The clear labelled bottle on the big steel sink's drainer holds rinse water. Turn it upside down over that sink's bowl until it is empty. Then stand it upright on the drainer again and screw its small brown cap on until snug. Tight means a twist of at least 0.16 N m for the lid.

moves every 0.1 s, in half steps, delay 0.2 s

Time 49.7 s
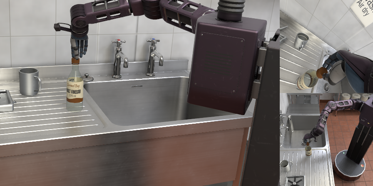C521 R444619640500600501482499598014t506527602i519552604m503555604r490553602l477554592e515559612

Re500494500
hold
hold
hold
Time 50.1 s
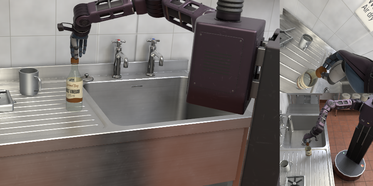C521 R444619640500600500474500596014t510527603i518553604m503555604r490553602l477554592e517558614

Rt505522491i499490496m500495498r500502500l500502500
R502500498t503505499i499502500m500505500r500510501l500508501
R502496498t502483502i500516501m500513501r500520500l499519500
R502492496t502474502i500520501m500518501r500517500l500518500
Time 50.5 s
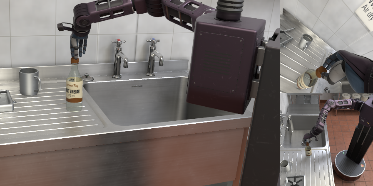C521 R444619640500600500474500597014t511528603i518554605m503555605r490553602l477554592e517557614

R500488496t501473501i500520500m500516500r500512499l501512499
R502484496t500485500i499509500m500509500r500507499
R502480496500498500500t500495500l500503499
R502476498500496500500t499500500r500502500
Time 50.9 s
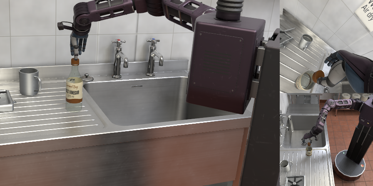C521 R444617640500600500474500596053t513507605i518573606m503572605r490572603l477574592e517557614

R506464496500490500500t500501500i500499500
R509452491502482500500
R519440484502472500500
R528436478500464500500
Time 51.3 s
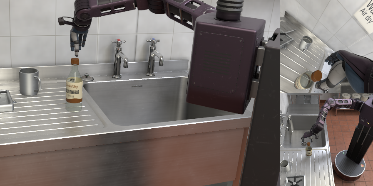C521 R444612640500600500470500596061t513503604i517576606m503576605r489576602l477577591e519554615

R534440475498460500500e562462527
R536446475500462500500
R528458478500470500500
R517472485500480500500
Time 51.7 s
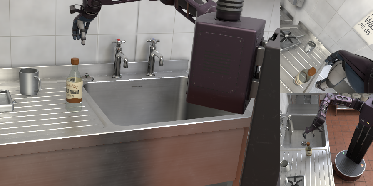C521 R449600637500600500449500586060t513503604i517575606m503576605r489576602l477577591e530547620

R507488491500490498500
hold
hold
hold
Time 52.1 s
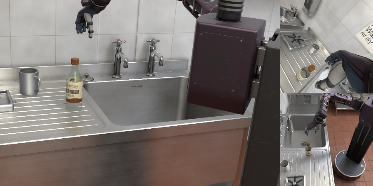C521 R453594634500600501436499577060t513503604i517575606m503576605r489576602l477577591e537544623

R502498496
hold
hold
hold
